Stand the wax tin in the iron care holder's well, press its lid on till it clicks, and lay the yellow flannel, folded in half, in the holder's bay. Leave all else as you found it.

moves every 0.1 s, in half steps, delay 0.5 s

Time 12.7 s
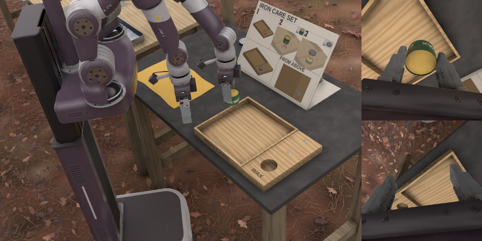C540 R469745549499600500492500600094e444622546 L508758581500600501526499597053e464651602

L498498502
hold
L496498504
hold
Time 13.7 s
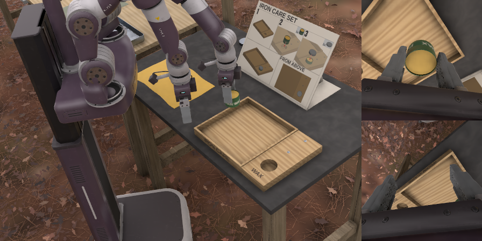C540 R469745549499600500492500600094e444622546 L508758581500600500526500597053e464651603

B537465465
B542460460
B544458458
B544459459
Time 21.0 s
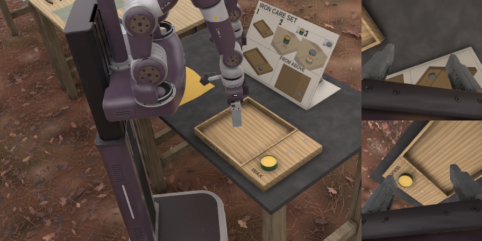C540 R512744550499600500494500600094e487622546 L515763651500600499493501600093e500637647

hold
hold
hold
hold
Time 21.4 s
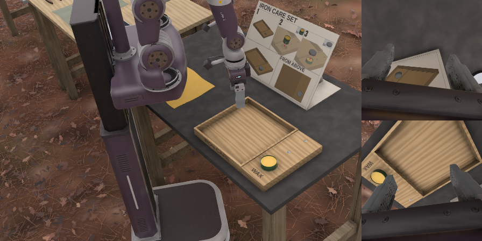C540 R513744561499600499490501599094e489622555 L512763662500600499489501599093e497637656

hold
hold
hold
hold
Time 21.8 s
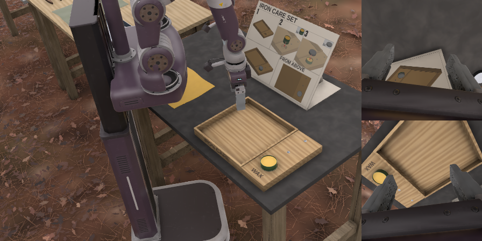C540 R513745559499600500490500599094e489622555 L512763661500600500489500599093e498637657

L495504533500496500500
L491512567500490500500
L487516592500486500500
L486518604500486500500
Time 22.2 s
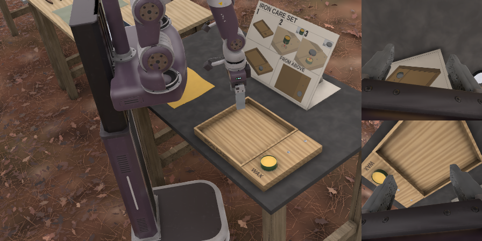C540 R513745559499600500490500599094e489622555 L512762660500600500489500599093e498637657

L487520610502484500500
L489520610502482500500
L497518611502482500500
L507518610502480500500
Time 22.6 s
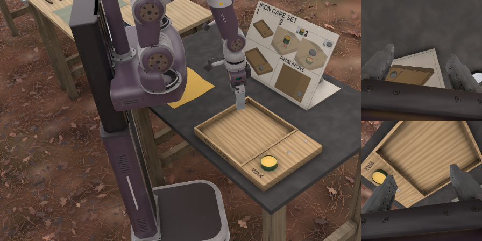C540 R513745559499600500490500599094e489622555 L511764669500600499485501599093e497639666

L526520602504482500500
L545520594504484500500
L568516576502488502500
L582514558502488500500
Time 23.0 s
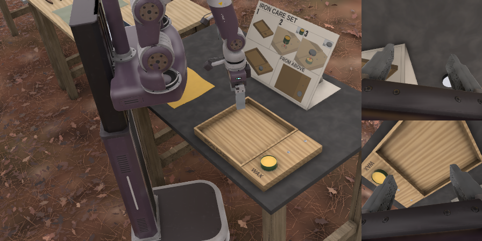C540 R513744559499600500490500599094e489622555 L509769692500600498473502596093e493645682

L576510541504490500500
L559506526504492498500
L531502513502496498500
hold
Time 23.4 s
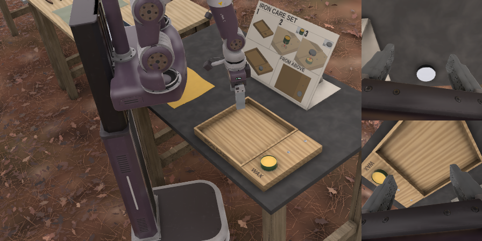C540 R513744560499600500490500599094e489622555 L519774714500600499461501592093e495655691

L500496500
hold
hold
hold
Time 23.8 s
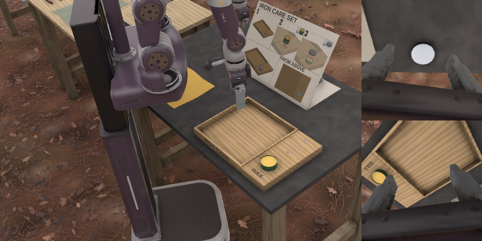C540 R513745560499600500490500599094e489622555 L531776721499600499456500590093e500663692

L500498496
L500498496
hold
hold
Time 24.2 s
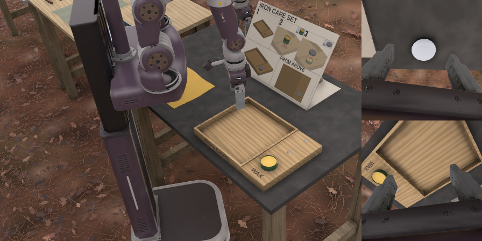C540 R513744559499600500490500599094e489622555 L531776721500600500456500590093e500663692

L505526508500500500496
L512554517500500500492
L510562517
L507554513
L503548508
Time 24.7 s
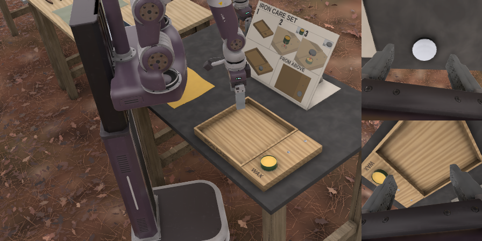C540 R513744559499600500490500599094e489622555 L532776721500600500456500590093e500663692

L500538502
L500522498
hold
hold
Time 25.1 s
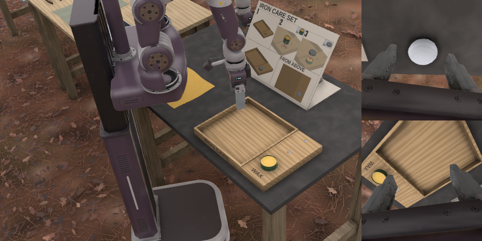C540 R513744560499600500490500599094e489622555 L534788725499600499456501590085e501676695

hold
L498500498500500500460
L498500498500500500460
L498500498502500500460
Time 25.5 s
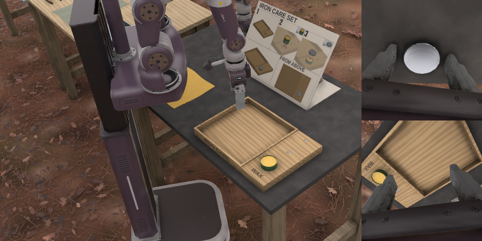C540 R513744559499600500490500599094e489622555 L534794725500600499456500590085e502682695

L498500498500500500508
hold
hold
hold
hold
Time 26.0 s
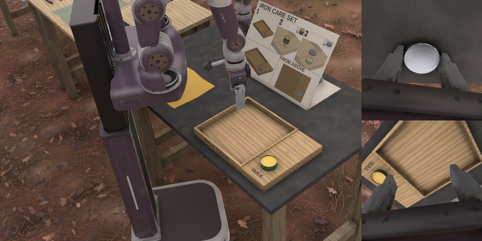C540 R513744559499600500490500599094e489622555 L534793725500600500456500590059e502682695

L500496500
L500494500
L500494498502500498500
L500496498
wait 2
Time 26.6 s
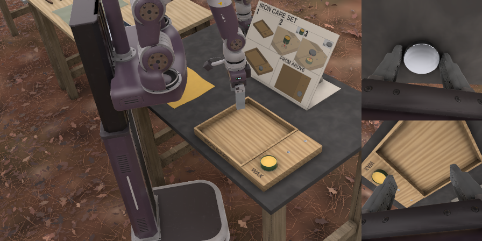C540 R513744559499600500490500599094e489622555 L534794725500600499456500590067e502682695

hold
L498498498500500500460
L498498498500500500460
L498498498500500500460
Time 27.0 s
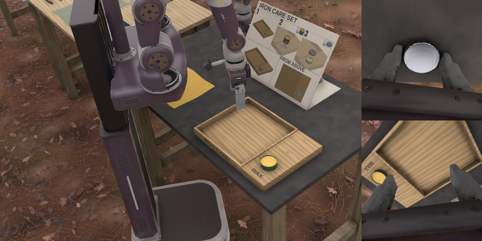C540 R513744559499600500490500599094e489622555 L534793725501600500456500590067e502681695

L498498498500500500490
L498496498500500500490
L498496498500500500490
hold
L500498498
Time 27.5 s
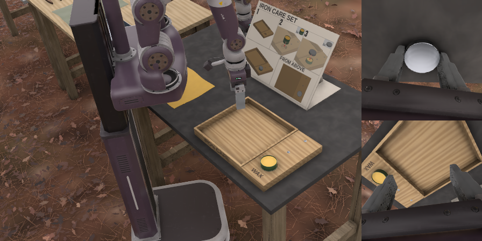C540 R513744559499600500490500599094e489622555 L534793725500600500456500590059e502682695

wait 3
R507498467 L498468498
R518498434 L496436496
R525500409500500498500 L493416493
R526500401 L486418483
R523498411 L470434461500504502500
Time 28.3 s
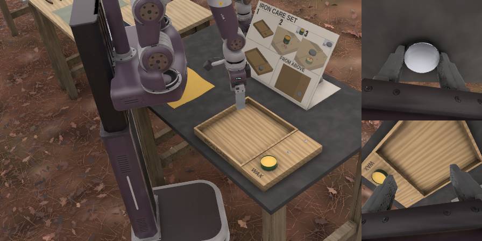C540 R513744559499600500490500599094e489622555 L534793725500600500456500590059e502682695

R517498432 L452454438500510502500
R508500461 L438474424498512500500
L433486416498512500500
L431494412498512502500
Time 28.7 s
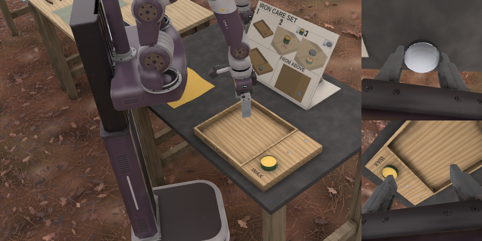C540 R518745543500600501490499599094e491623545 L533779724501600500456500590059e500667693

L433494412498512502500
L441494407498512502500
L448494401498514500500
L464494395498514500500
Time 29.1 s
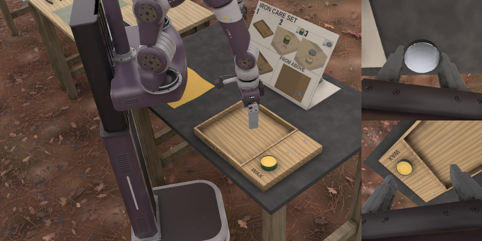C540 R521745534500600501490499599094e492624541 L522772709501600501463500593059e496653687

R498498498 L477492392498514500500
Re502500500 L493492390498516500500e506490419
L507492391500518500500
L524490393500518502500
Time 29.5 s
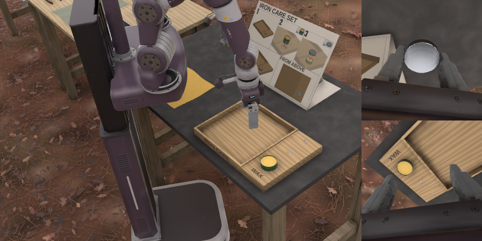C540 R521745535500600500490500599094e493624541 L509771687501600501472500596059e495646679

L536490396500516502500
L546490399500516500500
L551490401500516498500
L551490401500516498500
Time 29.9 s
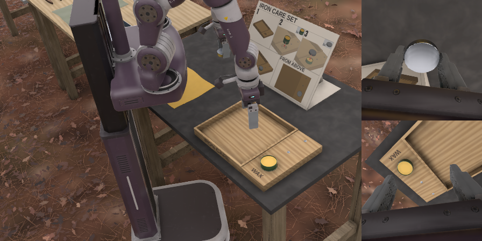C540 R521745534500600500490500599094e493624541 L508770664501600500484500599059e498643663

L551492401498516500500
L548492399498514500500
L551492401498514500500
L551492401498516498500
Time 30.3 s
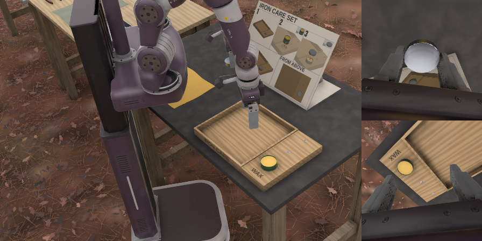C540 R521745534500600500490500599094e493623541 L518768644500600501495499600059e502642645

L551492401498516498500
L549490403498516498500
L549490403498516500500
L549490403498514500500
